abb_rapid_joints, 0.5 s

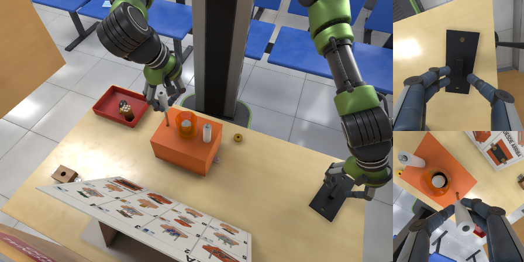R joints -19 15 85 35 -110 78, 499 -27 203, 5 -7 -100, 63 -77 9, 9, tips 0 -13 143, 12 12 145, -12 13 145. L joints 26 21 50 -31 -43 -125, 542 483 53, -2 -5 -100, 46 88 -5, 31, tips 0 25 145, 12 -23 146, -12 -23 146. Torso joints 805. Base. Camera 888 181 693, -54 -17 -82, -27 96 -2
T_ROB_R: MoveAbsJ [-18.8,14.6,84.8,34.8,-109.6,78.3], vmax, fine, tool0;
T_ROB_R: g_MoveTo 8.6;
T_ROB_R: Set_thumb [0.0,-12.8,143.2];
T_ROB_R: Set_index [11.5,12.5,145.3];
T_ROB_R: Set_middle [-11.5,13.3,145.3];
T_ROB_L: MoveAbsJ [25.9,20.9,49.6,-31.3,-43.2,-125.5], vmax, fine, tool0;
T_ROB_L: g_MoveTo 30.8;
T_ROB_L: Set_thumb [0.0,24.7,145.1];
T_ROB_L: Set_index [11.5,-23.4,146.3];
T_ROB_L: Set_middle [-11.5,-23.0,146.1];
Set_torso [805.4];
Set_base [0.0,0.0,0.0];

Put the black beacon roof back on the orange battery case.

T_ROB_R: MoveAbsJ [-21.1,13.5,85.1,30.1,-106.7,78.3], vmax, fine, tool0;
T_ROB_R: g_MoveTo 0.0;
T_ROB_R: Set_thumb [0.0,10.2,132.2];
T_ROB_R: Set_index [11.5,-8.5,134.4];
T_ROB_R: Set_middle [-11.5,-9.6,133.3];
T_ROB_L: MoveAbsJ [25.9,20.9,49.5,-31.3,-43.1,-125.4], vmax, fine, tool0;
T_ROB_L: g_MoveTo 31.1;
T_ROB_L: Set_thumb [0.0,24.8,145.1];
T_ROB_L: Set_index [11.5,-23.6,146.4];
T_ROB_L: Set_middle [-11.5,-23.3,146.2];
Set_base [0.0,-0.1,0.0];
